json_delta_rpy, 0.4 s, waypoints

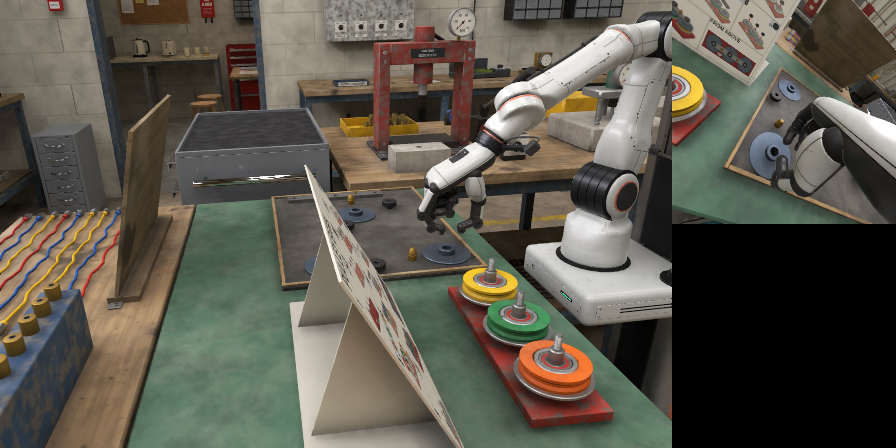R 474 100 56, -1 0 -100, 100 -8 -1, 11, tips 23 43 155, 25 89 157, 9 62 101, -14 57 90, -30 56 81. Base. Camera 854 1090 501, -12 -92 -37, -99 14 -3

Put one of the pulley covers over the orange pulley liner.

{"arm": {"position": {"x": -0.2, "y": -3.3, "z": -9.7}, "rotation": {"roll": -0.4, "pitch": -0.2, "yaw": -0.1}, "grip": 0.19, "thumb": {"thumb_x": -0.2, "thumb_y": -9.9, "thumb_z": -0.6}, "index": {"index_x": -1.8, "index_y": 10.7, "index_z": -0.3}, "middle": {"middle_x": -0.2, "middle_y": -0.1, "middle_z": 5.0}, "ring": {"ring_x": 0.0, "ring_y": 0.0, "ring_z": 3.0}, "little": {"little_x": 0.5, "little_y": -1.2, "little_z": 3.4}}, "base": {"forward": 0.1, "left": -0.1, "turn_left": 0.0}}
